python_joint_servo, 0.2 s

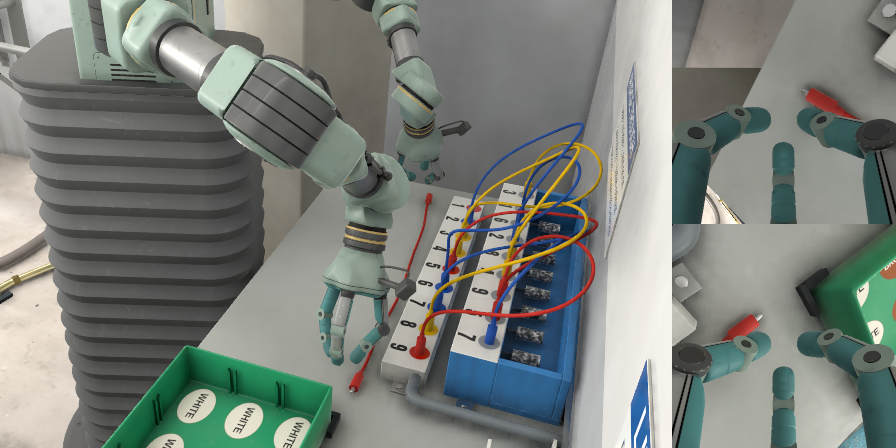R joints 91 55 -132 113 -141 96 26, 353 -430 63, -16 -44 -88, -96 -13 24, 24, tips 0 -20 146, 17 10 147, -18 10 146. L joints 86 10 -122 86 -138 99 3, 524 135 64, 17 45 -88, 66 -71 -24, 24, tips 0 20 147, 17 -10 147, -17 -10 146. Torso joints 461. Base. Camera 317 -1181 730, 2 85 -52, 100 0 4
right.servo_j([1.592, 0.968, -2.307, 1.980, -2.456, 1.679, 0.450])
right.gripper.move(0.024)
right.move_thumb(0.000, -0.020, 0.146)
right.move_index(0.017, 0.010, 0.147)
right.move_middle(-0.018, 0.010, 0.146)
left.servo_j([1.499, 0.172, -2.125, 1.502, -2.402, 1.721, 0.053])
left.gripper.move(0.024)
left.move_thumb(0.000, 0.020, 0.147)
left.move_index(0.017, -0.010, 0.147)
left.move_middle(-0.017, -0.010, 0.146)
torso.move(0.461)
base.move(0.000, 0.000, 0.000)

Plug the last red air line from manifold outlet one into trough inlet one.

right.servo_j([1.587, 0.976, -2.303, 1.979, -2.462, 1.663, 0.451])
right.move_thumb(0.000, -0.021, 0.146)
right.move_index(0.017, 0.010, 0.146)
left.servo_j([1.492, 0.169, -2.122, 1.488, -2.401, 1.717, 0.055])
left.move_thumb(0.000, 0.020, 0.146)
